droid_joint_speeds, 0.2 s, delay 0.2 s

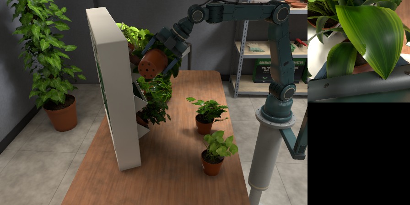R joints -24 15 76 17 48 107, 546 182 512, 66 9 -74, -74 19 -64, 95. Camera 428 1042 878, 13 -84 -53, -99 -12 -5

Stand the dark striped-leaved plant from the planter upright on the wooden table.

[-0.03, 0.00, 0.01, 0.03, -0.01, 0.00, 0.21]
